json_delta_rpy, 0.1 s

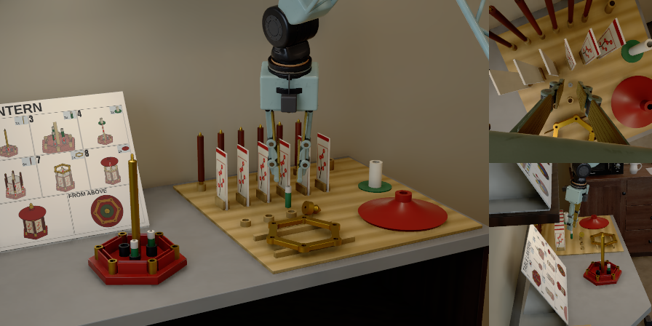R 905 30 99, 18 -10 -98, -50 -87 0, 36. Camera -580 852 675, 86 -41 -31, -44 -90 0

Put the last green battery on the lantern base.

{"arm": {"position": {"x": -0.3, "y": 0.2, "z": -9.1}, "grip": 0.15}}
